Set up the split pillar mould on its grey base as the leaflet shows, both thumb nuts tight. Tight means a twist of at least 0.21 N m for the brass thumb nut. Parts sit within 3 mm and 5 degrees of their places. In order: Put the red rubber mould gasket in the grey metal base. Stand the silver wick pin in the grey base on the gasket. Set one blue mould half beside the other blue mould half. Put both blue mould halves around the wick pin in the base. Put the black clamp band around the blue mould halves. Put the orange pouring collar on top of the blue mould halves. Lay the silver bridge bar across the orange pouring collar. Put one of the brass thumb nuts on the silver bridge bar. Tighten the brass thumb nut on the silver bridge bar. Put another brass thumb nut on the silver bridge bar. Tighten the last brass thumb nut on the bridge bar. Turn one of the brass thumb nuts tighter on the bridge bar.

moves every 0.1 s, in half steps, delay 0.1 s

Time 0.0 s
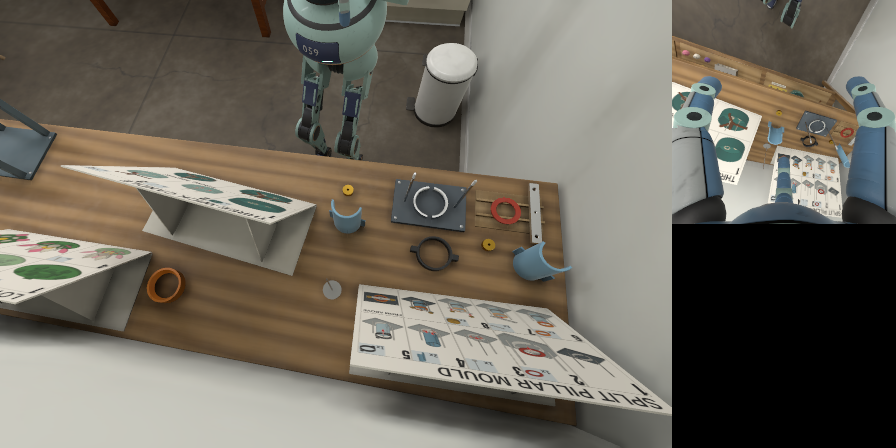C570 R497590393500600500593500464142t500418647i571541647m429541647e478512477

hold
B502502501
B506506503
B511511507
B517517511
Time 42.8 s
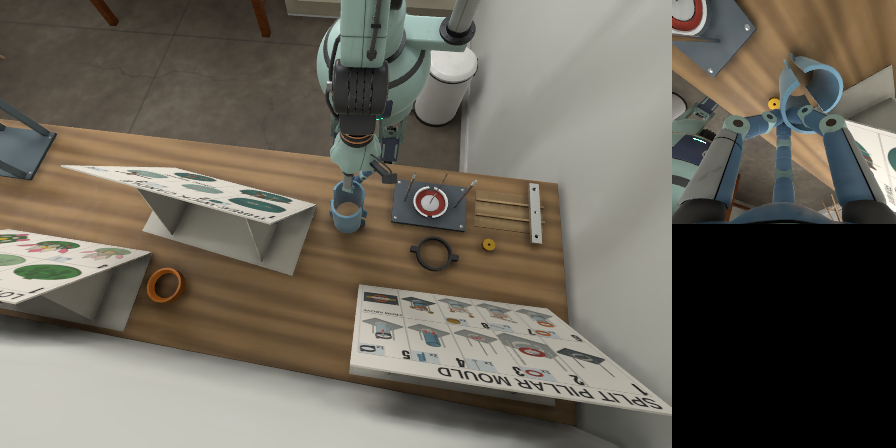C570 R503651330496600493402495482002t500492646i510505646m494503646e511519388

R495526491
R494514487
R496508489
hold
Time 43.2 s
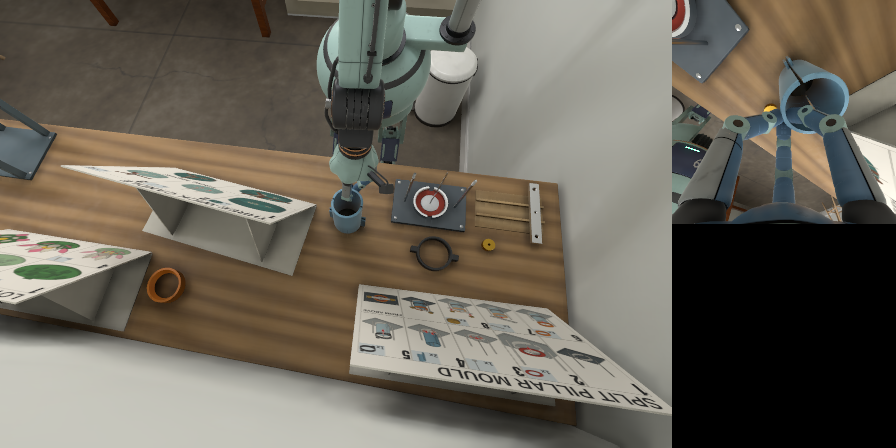C570 R502656328496600493402495482002t500492646i510505646m494503646e510522382

R499502498
Rt501507496m510498495
hold
R500500500
Rt501507496i486491490
Rt501507496
Rt501507496
Rt501506497i488492492m509499496
Rt500502499i495497497m504499498
Rt500499500i501500500m499500500
Rt500497500i502501500m497501500
Rt500495500i504502500m496503500
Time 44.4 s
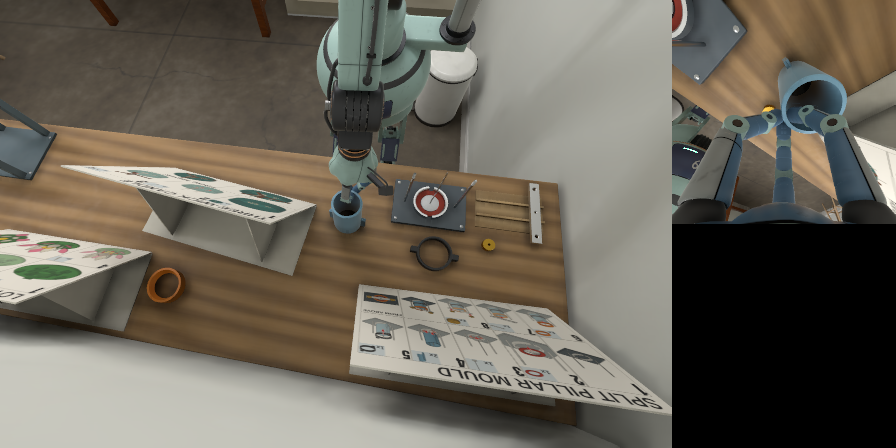C570 R502656327496600493402495482003t500491646i511506646m493503646e510523381

Rt500489500i508505500m489507500
Rt500489501i508505501
Rt500493501i504503501
Rm497502501
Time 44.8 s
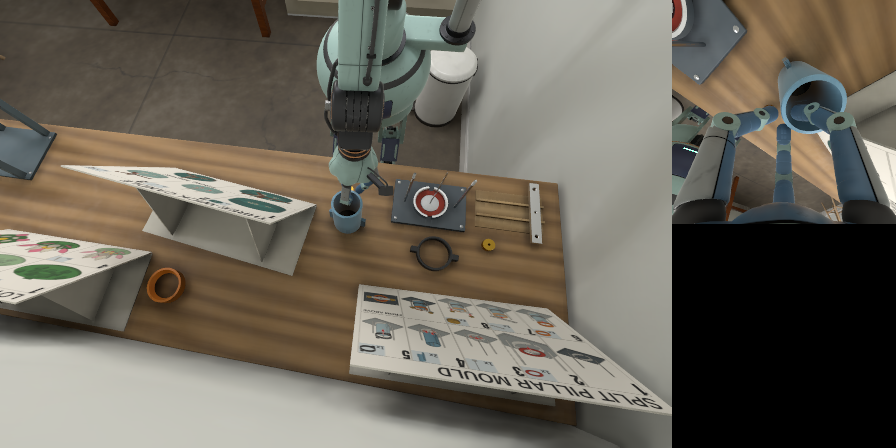C570 R502657327496600493402495482021t500482646i518510646m485508646e510523381

hold
hold
R500486500503500497500
R499472498507496496500
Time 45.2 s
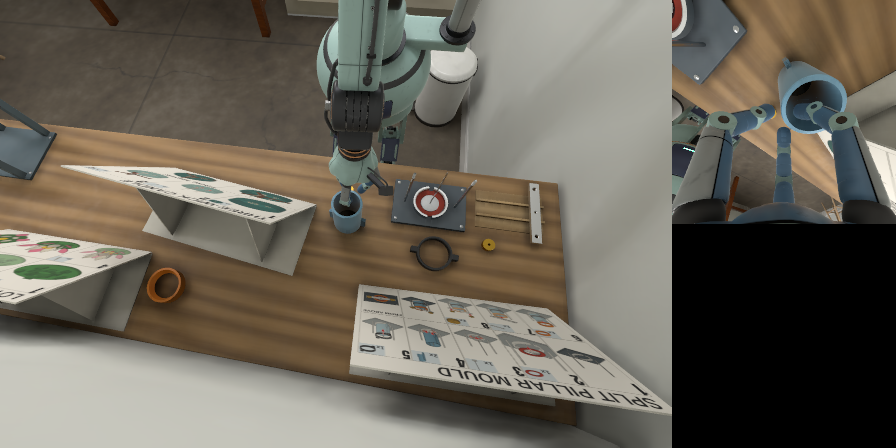C570 R502656327497600493402495482026t500479646i519511647m482510647e510523381

R496460489510478497500
R493458477510458497500
R490472468506444498500
R487490466502440499500
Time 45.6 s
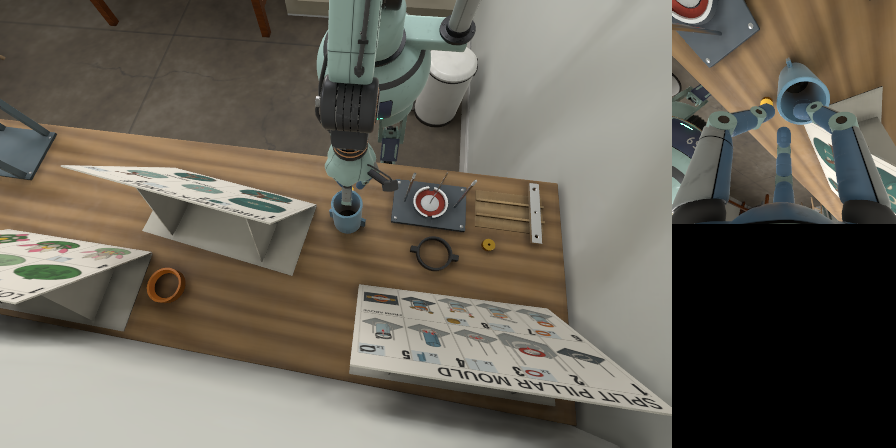C570 R501648324500600499408499461026t500479646i519511647m482510647e510522384

R491498473502452499500
R494498481500466500500
R497500490500482500500
R499500498
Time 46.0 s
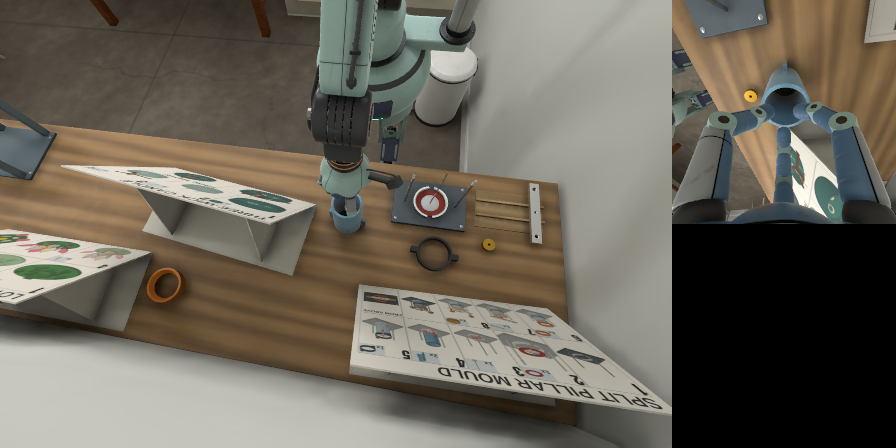C570 R499647319500600499425500433026t500479646i519511647m482510647e509523380

hold
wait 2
Rt500488500i510506500m490506500
Rt500476500i520512500m479512500
Rt500470500i527516500m473516500
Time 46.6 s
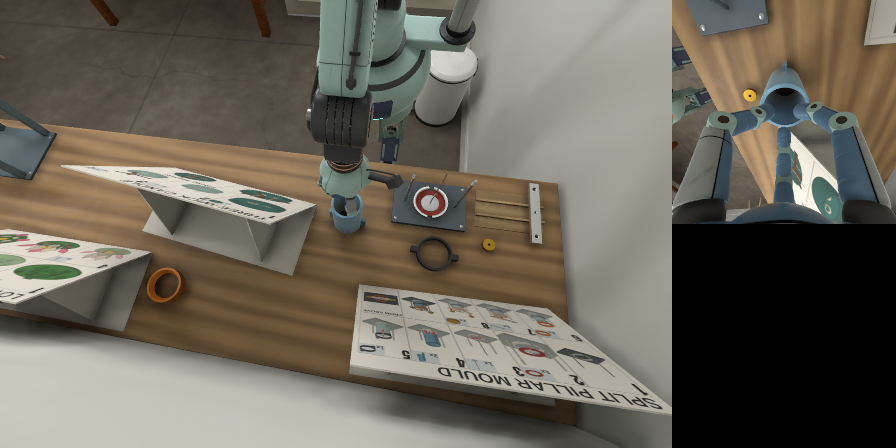C570 R499647319500600500426500433030t500477647i520511647m481511647e509523380

Rt500478500
hold
hold
hold
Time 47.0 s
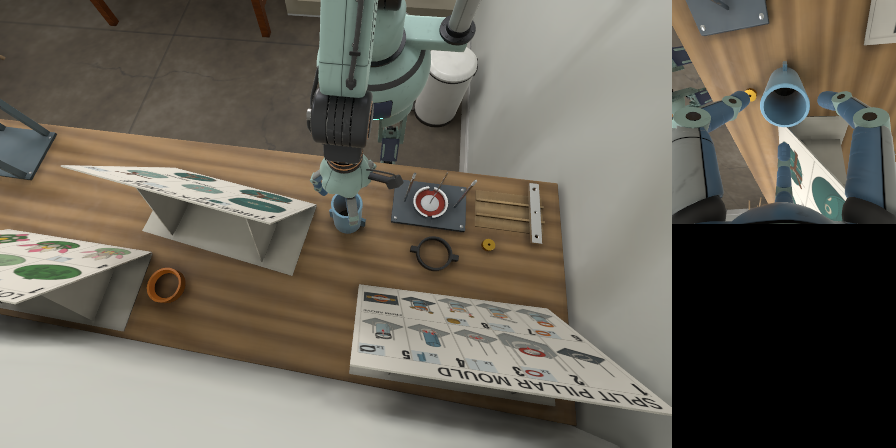C570 R500647319500600500426500433088t500448647i545526647m455526647e509523380

Rt500499500
R500506500500502500500
R500516500500504500500
R499526498500506500500
R499534498500506500500
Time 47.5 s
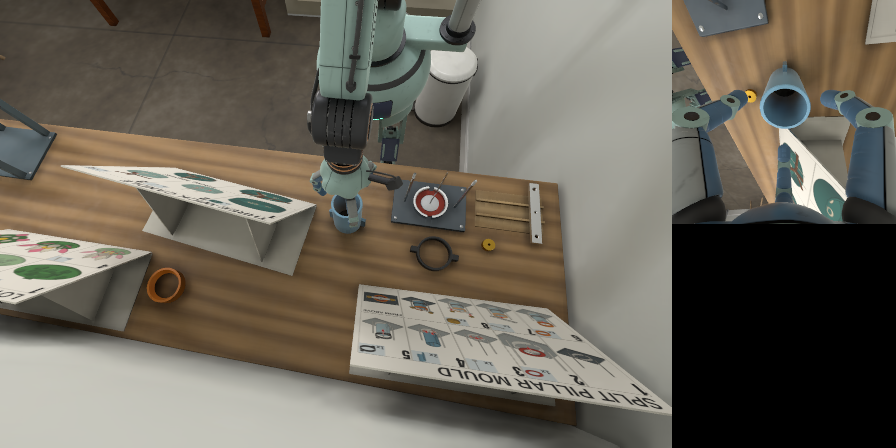C570 R500649319500600500425500434091t500446647i547527647m454527647e509524379

R500536500500504500500
R500530500
R500520500
hold
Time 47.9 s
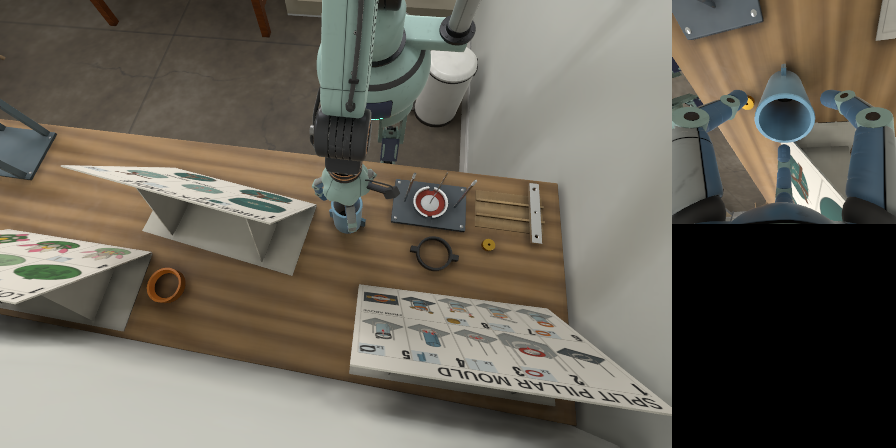C570 R499656319500600500423500436092t500446647i547527647m454527647e508527374

R500502500
hold
hold
Rt500512500i490494500m510494500
hold
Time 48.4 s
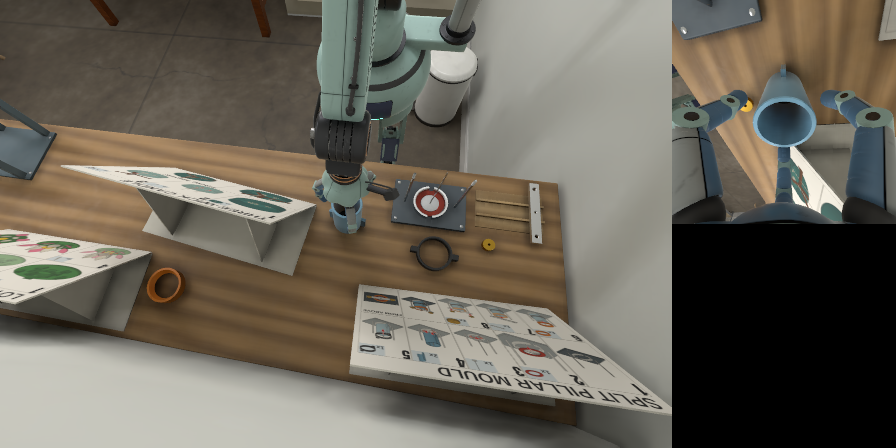C570 R499657318500600500423500436091t500446647i546527647m454527647e508527374

Rt500511500i490494500m510494500
Rt500512500i490494500m510494500
Rt500502499i498499499m502499499
Rt500505498i494496498m506496498
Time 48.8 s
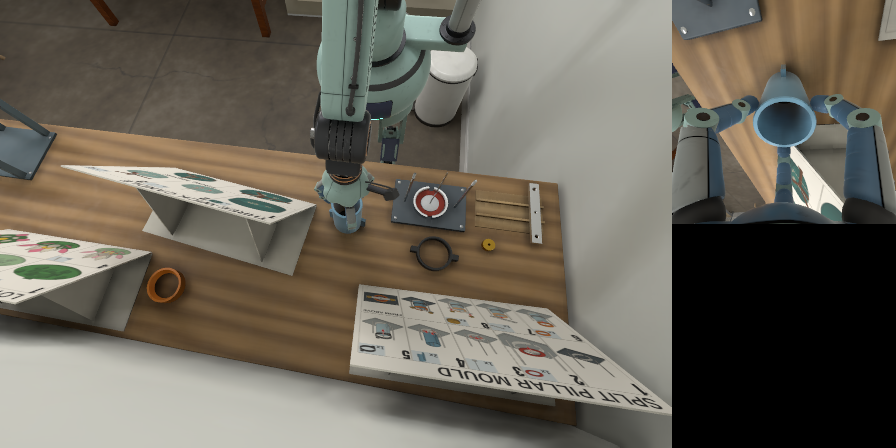C570 R499657319500600500423500436066t500460647i536521647m464521647e508527374

Rt500508498i489493497m511494497
Rt500510498i487492497m513492497
R500490500i487493497m512493497
R500474500500502500500
R508456499500508500500
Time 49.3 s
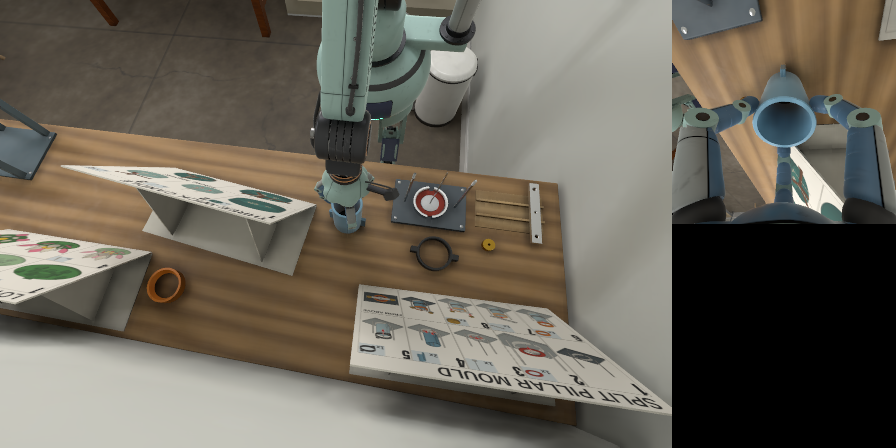C570 R499657318500600500423500436065t500460646i535520646m465520646e508527374

R518440496500520500500
R527434493500528500500
R532438494500534500500
R534442495500536500500
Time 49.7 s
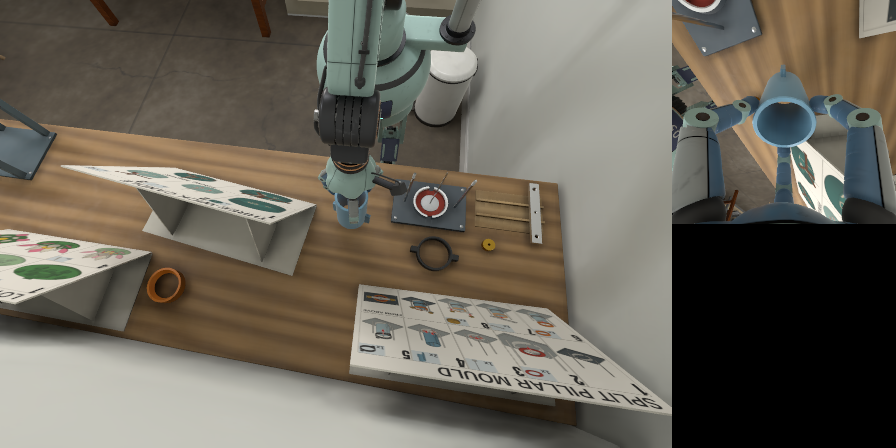C570 R503645318500600500415500447065t500460646i535520646m465520646e510523381

R536442495500536500500
R537442497502536499500
R537442497502536499500
R537444498500536500500
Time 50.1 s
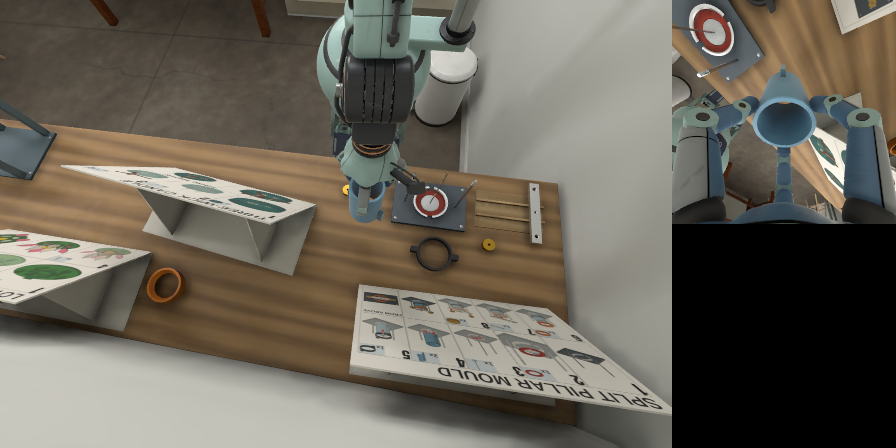C570 R511632317500600500404500472065t500460646i535520646m465520646e513519388

R542444499500536500500
R543446503500536500500
R545448504500536500500
R549452507500536500500
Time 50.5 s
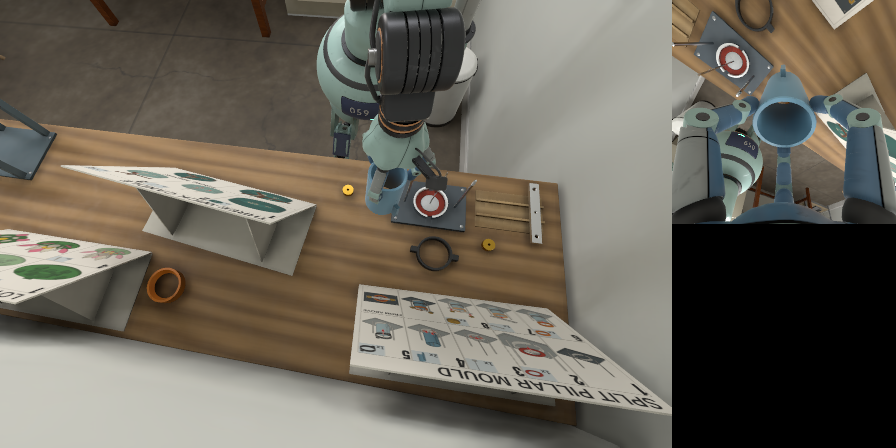C570 R519620317499600500400499499065t500460646i535520646m465520646e515517394

R552456511499536498500
R555462514501536497500
R558468517502536499500
R559478521500536500500
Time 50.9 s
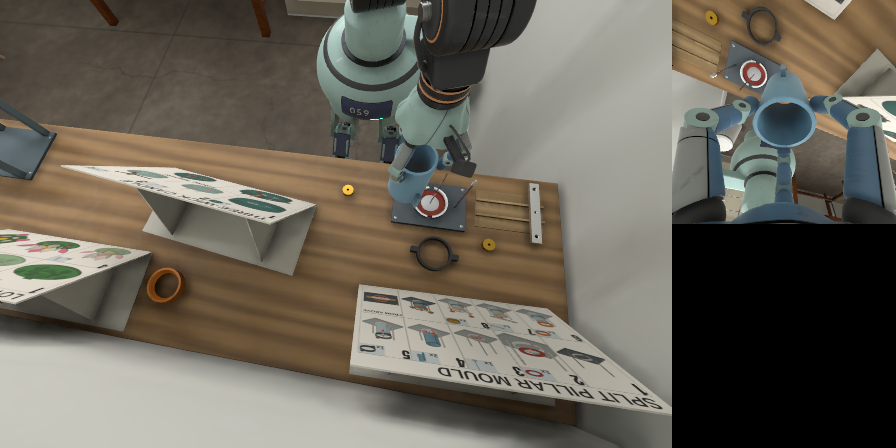C570 R531611319500600500404500526065t500460646i535520646m465520646e516515399

R560486525499536498500
R561494527499536498500
R560504529500536500500
R548528525502528499500
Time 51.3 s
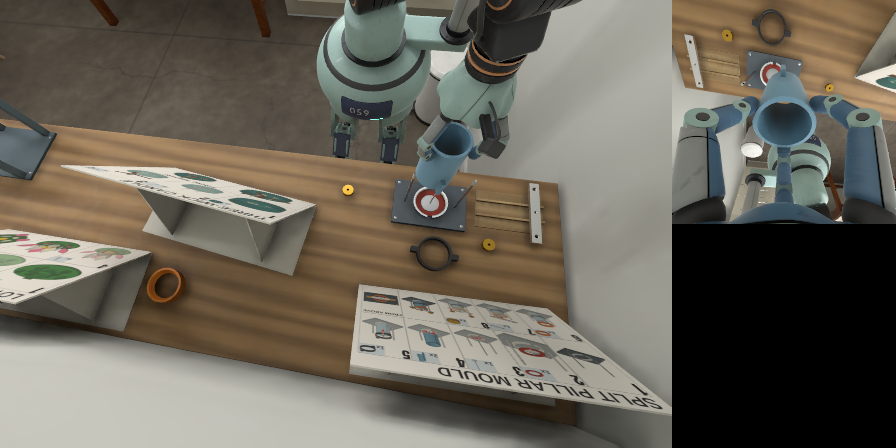C570 R544607324500600500414500551065t500460646i535520646m465520646e518515402

R527558512501516497500
R509578503
R503584501500502500500
R500584500
